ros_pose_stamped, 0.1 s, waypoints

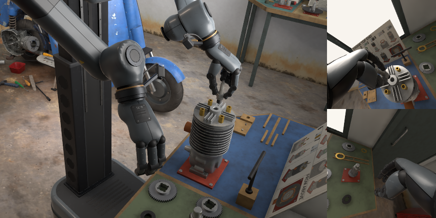R 557 -338 262, -1 0 -100, 94 -34 -1, 28, tips 17 24 124, 26 69 125, 6 69 125, -15 69 121. L 527 -4 293, 0 0 -100, -91 -41 0, 6, tips 17 -31 123, 25 -62 124, 6 -45 64, -14 -43 56. Base. Camera 910 -750 755, -52 66 -55, 75 66 9
right_pose: {position: {x: 0.5568, y: -0.3382, z: 0.2622}, orientation: {x: -0.819, y: -0.573, z: 0.004, w: 0.004}}
right_gripper: {position: 0.0282}
right_thumb: {thumb_x: 0.0168, thumb_y: 0.0244, thumb_z: 0.1238}
right_index: {index_x: 0.0255, index_y: 0.0691, index_z: 0.1251}
right_middle: {middle_x: 0.0056, middle_y: 0.0690, middle_z: 0.1247}
right_ring: {ring_x: -0.0145, ring_y: 0.0687, ring_z: 0.1208}
left_pose: {position: {x: 0.5269, y: -0.0042, z: 0.2930}, orientation: {x: -0.838, y: 0.545, z: -0.001, w: 0.001}}
left_gripper: {position: 0.0059}
left_thumb: {thumb_x: 0.0172, thumb_y: -0.0312, thumb_z: 0.1231}
left_index: {index_x: 0.0249, index_y: -0.0623, index_z: 0.1242}
left_middle: {middle_x: 0.0056, middle_y: -0.0449, middle_z: 0.0636}
left_ring: {ring_x: -0.0136, ring_y: -0.0432, ring_z: 0.0562}
base: {forward: 0.0000, left: 0.0000, turn_left: 0.000}

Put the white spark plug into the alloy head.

right_pose: {position: {x: 0.5572, y: -0.3377, z: 0.2626}, orientation: {x: -0.819, y: -0.574, z: 0.005, w: 0.004}}
right_gripper: {position: 0.0280}
right_thumb: {thumb_x: 0.0167, thumb_y: 0.0245, thumb_z: 0.1238}
right_index: {index_x: 0.0252, index_y: 0.0689, index_z: 0.1243}
right_middle: {middle_x: 0.0056, middle_y: 0.0689, middle_z: 0.1247}
right_ring: {ring_x: -0.0147, ring_y: 0.0689, ring_z: 0.1208}
left_pose: {position: {x: 0.5270, y: -0.0044, z: 0.2858}, orientation: {x: -0.843, y: 0.538, z: -0.001, w: -0.001}}
left_gripper: {position: 0.0000}
left_thumb: {thumb_x: 0.0201, thumb_y: -0.0432, thumb_z: 0.1200}
left_index: {index_x: 0.0240, index_y: -0.0523, index_z: 0.1208}
left_middle: {middle_x: 0.0056, middle_y: -0.0449, middle_z: 0.0635}
left_ring: {ring_x: -0.0135, ring_y: -0.0433, ring_z: 0.0561}
base: {forward: 0.0007, left: 0.0000, turn_left: -0.001}
